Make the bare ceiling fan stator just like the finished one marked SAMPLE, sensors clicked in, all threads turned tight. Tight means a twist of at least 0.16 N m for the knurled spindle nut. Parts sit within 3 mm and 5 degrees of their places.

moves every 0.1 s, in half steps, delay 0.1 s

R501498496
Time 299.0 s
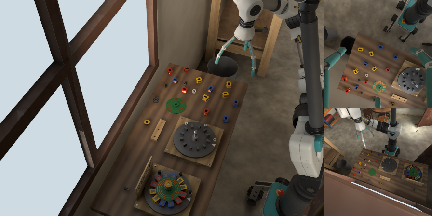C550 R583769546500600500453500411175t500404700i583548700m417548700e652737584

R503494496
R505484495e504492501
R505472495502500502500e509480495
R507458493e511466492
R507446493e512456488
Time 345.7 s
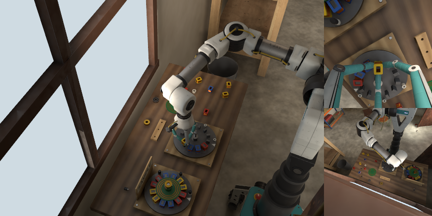C550 R523822476507600505485496599022t500483699i515509699m485509699e573728538

R501510496
R503512496
R502514498
R502514498
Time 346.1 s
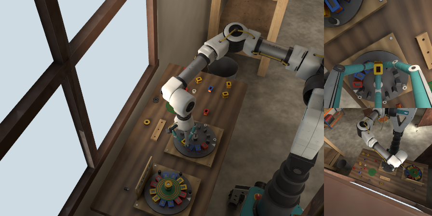C550 R523824475507600506485495599022t500483699i516509699m485509699e573729538

R500516498e499504496
R500516498
R500514498t500508498m509494497
R502514498
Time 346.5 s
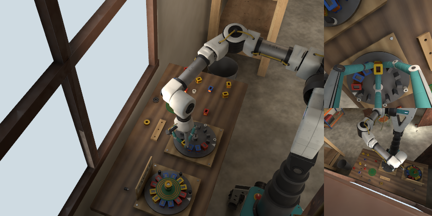C550 R523826475507600506485496599022t500483699i515509699m485509699e573730537

R502510498
hold
hold
hold
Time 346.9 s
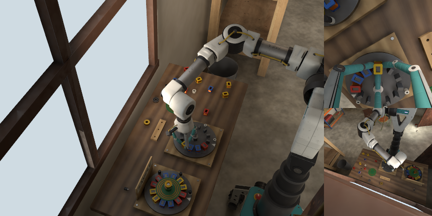C550 R523828475507600506485495599022t500483699i515509699m485508699e572730537

R501500496t500507498i490494497m508496498
R499500496t500503499i496498499m503499499
Rt500499500i501500500m499500500
R499500496i501500500m499500500
Rt500498500i502500500m499501500
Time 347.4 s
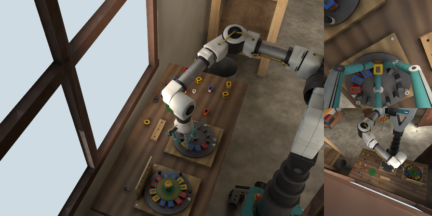C550 R523828475507600506485495599025t500481699i516510699m483509699e572730537

R500496498t500498500i502501500m498501500
R500474500t500498500
R503448508500502500500
R510426542500506500500t500499500i501500500
R520418582500508500500t500499500m499501500
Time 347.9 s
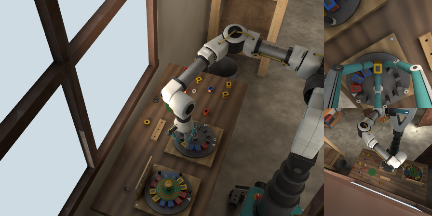C550 R523824476507600506486495599030t500479699i518511699m481510699e573727539

R530434624500510500500
R538456651500512500500t500499500
R542478668500512500500
R543490674500512498500
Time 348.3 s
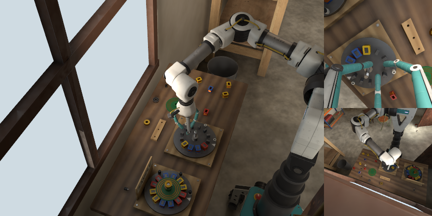C550 R527815494507600505491496600031t500478699i519511700m481511699e585723555

R543494676500512498500i500501500e601494596
R543496674502512498500
R543496674502512500500
R543496674502512500500
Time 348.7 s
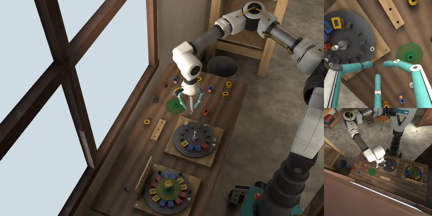C550 R532814518508600504497496600032t500478699i519511700m481511699e597722566

R543496676502512500500
R543496676502512500500
R543498676502512500500e588506545
R543500674502512498500
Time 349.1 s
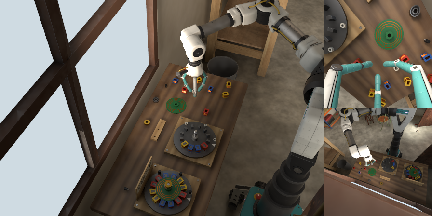C550 R539814548507600504504496600032t500478699i519511700m481511699e616723579

R541510664502512498500
R537524647502510498500
R530542616502508500500
R520556584502506500500
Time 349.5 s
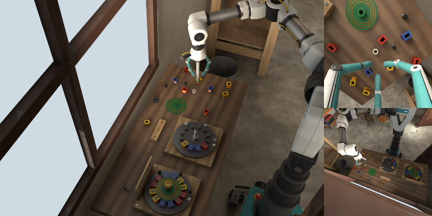C550 R544816573508600504510495599032t500478699i519511700m481511699e625725583

R513560548
R507554523
R503538507
hold
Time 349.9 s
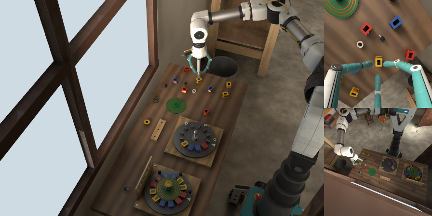C550 R546825582509600504512495599032t500478699i519511700m481511699e626730583

hold
hold
hold
hold
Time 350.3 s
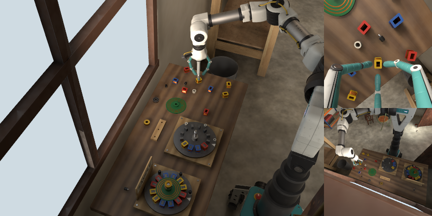C550 R546827582508600504512495599032t500478699i519511700m481511699e626730583

R502514498498502500500t500497500i504501500m497502500
R502530498498504502500
R502542498t500497500i503501500
R500540498
R500528498
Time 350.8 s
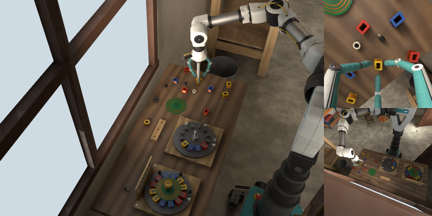C550 R546832582508600503513496599039t500474699i523513700m478513699e626733583

hold
hold
hold
hold
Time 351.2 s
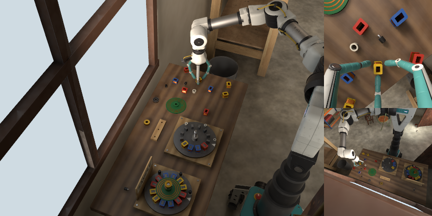C550 R546834582508600503514496599039t500474699i523513700m478513699e626734583

R503500496t500502500i497499500m502499500
R503500496500498498500t500505500i495498500m504498500
hold
Rt500505500i496497500m504498500
R500498498t500505500i496497500m504498500
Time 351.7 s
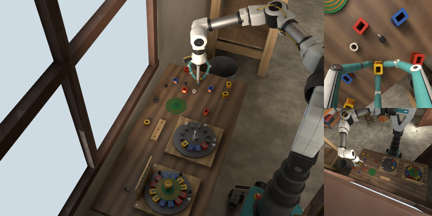C550 R546835582508600503513496599031t500478699i518511700m481511699e625734583

Rt500505500i496497500m504498500
Rt500499500i499500500m504498500
Rt500503499i495497498m504497499
Rt500508497i489494496m509495497
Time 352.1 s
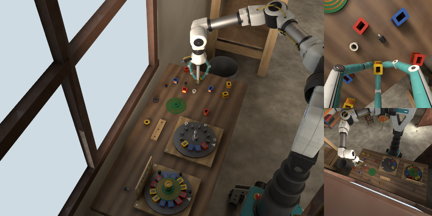C550 R546835582509600503513496599025t500481700i516509700m484509700e625734583

R501494496t500510497i489493496
R501470496502502500500i489493496m509495496
R499440490i489492496m510495497
R491406464500506500500i489491496
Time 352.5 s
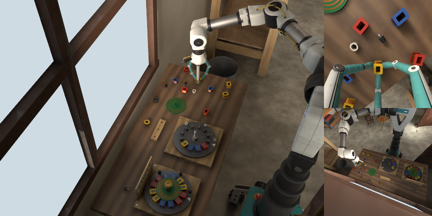C550 R546833582509600503513495599022t500483699i515509699m485508699e626733583

R482390431500508500500t500509498
R470404386500510500500m509494497
R459432350500512500500i488491495e445464476
R455462328500512500500t500509497
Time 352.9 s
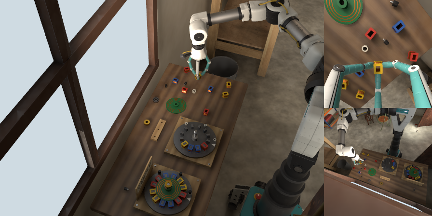C550 R543819572508600503517495598022t500483699i515509699m486508699e622726582

R452482317500514500500m510494496
R450494315500512500500
R451498313500512500500
R451498313498512500500e394498434
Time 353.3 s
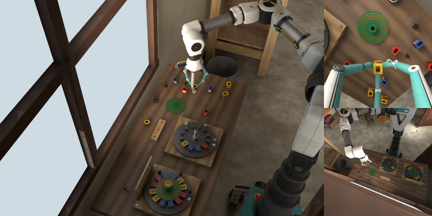C550 R536816545508600503523495597021t500483699i515509699m486508699e608725574

R451496311498512500500e394500426
R451496313498514500500e395502418
R451498313500514500500e396502408
R453500321500512500500e401506403
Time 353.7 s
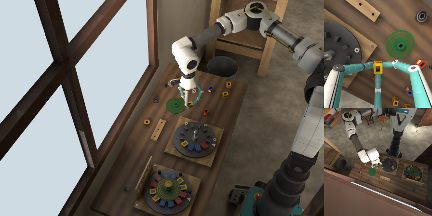C550 R529816517509600502530495595021t500483699i515509699m486508699e592724562

R456502332500510502500i489490496m509495497
R463508353500510502500
R469516378
R479526412
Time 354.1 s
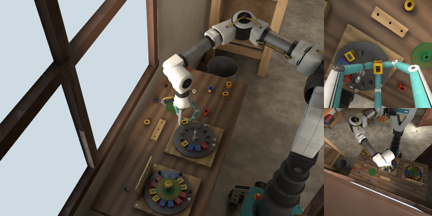C550 R522817492509600502535495593021t500483699i515508699m486508699e579726547

R488532444
R494526471
hold
hold
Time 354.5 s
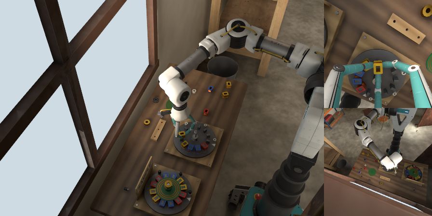C550 R520821483509600502536495593021t500483699i515508699m486508699e576728542

hold
hold
R500498498500502500500
R503500496500506500500
R503502496500510500500
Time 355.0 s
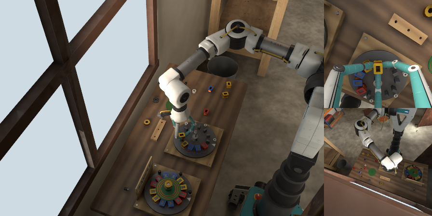C550 R520822483509600501537496593021t500483699i515508699m486508699e576729542

R505506497
R502510498
R502512498
R500514498
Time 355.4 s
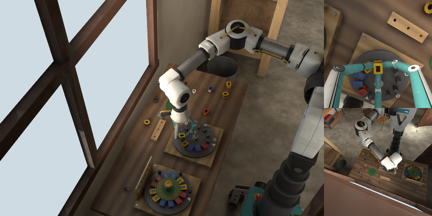C550 R520823483509600501541496591021t500483699i515508699m486508699e576729543

R501514496
R503514496i488490495m508494497
R503514496
R502514498
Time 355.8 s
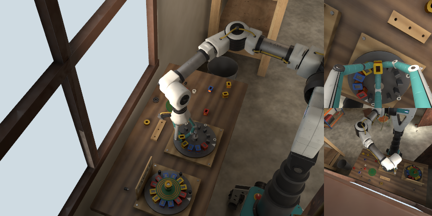C550 R520826483509600501541496591021t500482699i515508699m486508699e576731542

R500514498
R500510498
hold
hold
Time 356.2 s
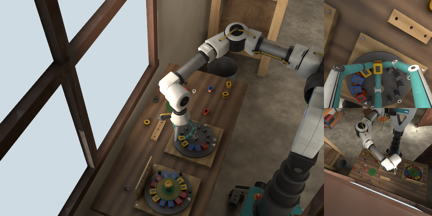C550 R520828483509600501541496591021t500482699i515508699m486508699e575732542

hold
R501500496t500508498i490492496m506495498
R499500496t500503499i496496498m503498499
Rt500499500i501500500m500501500
R498500498t500499500i501500500m499501500
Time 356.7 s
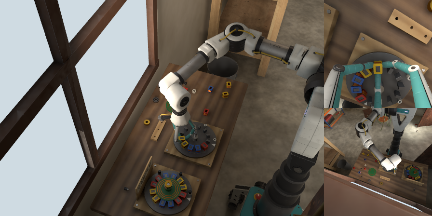C550 R520828483509600501541496591022t500482699i515508699m485508699e575732542

Rt500498500i502501500m498501500
R500496498t500498500i502501500
R504478501500496500500t500498500m498501500
R509456507500488500500i502501500
R529442535500468500500m498501500
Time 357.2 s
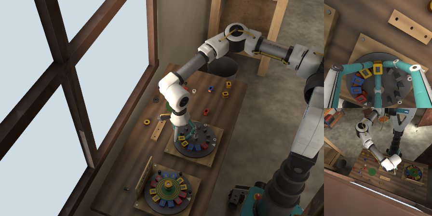C550 R520827483509600501540496592029t500479699i518510699m483510699e576731542

R553442566500448502500
R578456600500428502500
R595472623500414502500t500499500e601470614
R606486633500408500500e614478616
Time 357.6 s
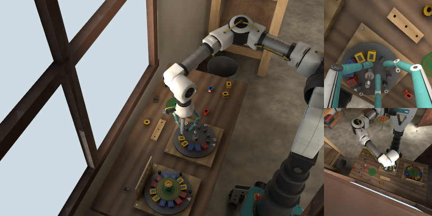C550 R527819493507600503514496599031t500478699i519511699m481511699e585726555

R608494635500406498500e621484609
R603502626502410498500e621492597
R592510615503416496500e613498581
R577526594503430496500
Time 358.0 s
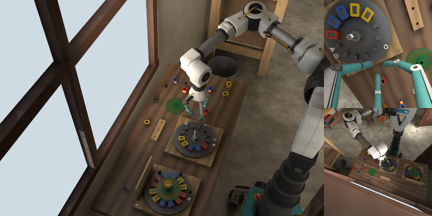C550 R541819512505600505472496596032t500477699i519511699m481511699e599724568

R560538573503444496500
R538546546502464498500
R521544523
R509532507
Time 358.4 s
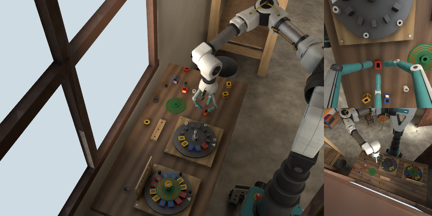C550 R551823525503600508442496582032t500477699i519511699m481511699e612725576

hold
hold
hold
hold
